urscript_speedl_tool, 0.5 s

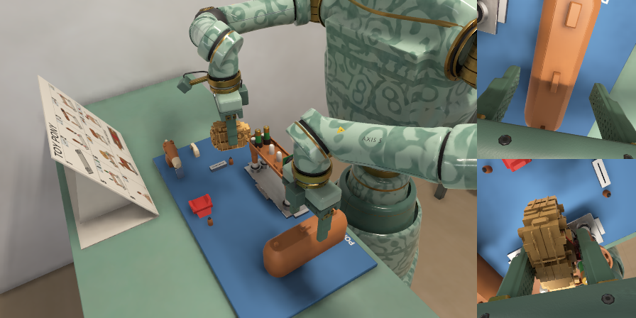R -57 472 653, 0 100 0, -21 0 98, 41. L 94 552 452, 0 100 0, 51 0 -86, 74. Base. Camera 657, -5 64 76, 100 8 0

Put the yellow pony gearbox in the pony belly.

speedl(in_tool([-0.046, -0.011, -0.049, 0.00, 0.01, 0.73]), a=5) # right
rq_move(183) # right
speedl(in_tool([0.000, 0.000, 0.000, 0.00, 0.00, 0.00]), a=5) # left
rq_move(83) # left
set_base([0.000, 0.000, 0.000])
